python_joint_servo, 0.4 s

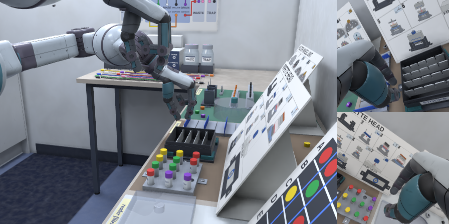R joints 148 21 -80 104 77 -98 82, 687 102 295, 0 0 -100, 100 0 0, 12, tips 22 35 153, 23 81 155, 8 54 93. L joints -31 101 73 124 57 -71 65, 701 405 89, 12 4 -99, -96 -25 -13, 1, tips 21 -43 153, 24 -73 155, 9 -54 90. Torso joints 281. Camera 906 -564 407, -24 92 -30, 97 25 0
right.servo_j([2.586, 0.362, -1.397, 1.820, 1.352, -1.705, 1.423])
right.gripper.move(0.012)
right.move_thumb(0.022, 0.035, 0.153)
right.move_index(0.023, 0.081, 0.155)
right.move_middle(0.008, 0.054, 0.093)
left.servo_j([-0.543, 1.766, 1.271, 2.167, 0.993, -1.233, 1.143])
left.gripper.move(0.001)
left.move_thumb(0.021, -0.043, 0.153)
left.move_index(0.024, -0.073, 0.155)
left.move_middle(0.009, -0.054, 0.090)
torso.move(0.281)

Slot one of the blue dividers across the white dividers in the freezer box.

right.servo_j([2.586, 0.362, -1.397, 1.819, 1.352, -1.705, 1.422])
right.move_middle(0.008, 0.055, 0.093)
left.servo_j([-0.501, 1.612, 1.228, 2.064, 1.058, -1.109, 0.898])
left.move_middle(0.009, -0.054, 0.092)
